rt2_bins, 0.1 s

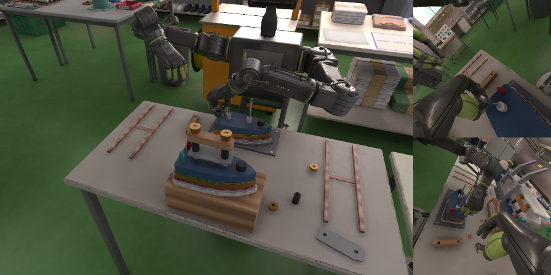R 407 -240 222, -5 2 -100, 40 91 0, 15, tips 15 32 124, 24 62 126, 6 62 125, -9 40 66, -21 39 59. L 385 -90 110, 1 -1 -100, 16 99 -1, 1, tips 15 -39 123, 23 -55 125, 7 -55 124, -10 -40 64, -21 -39 57. Base. Camera 1165 142 667, -72 -26 -64, -34 94 0

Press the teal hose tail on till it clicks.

0 128 128 128 128 128 128 214 128 128 128 128 128 128 128 128 128 128 128 128 128 128 128 128 128 124 128 128 128 255 128 129 129 128 128 128 128 128 128 128 128 127 128 128 128 128 128 128
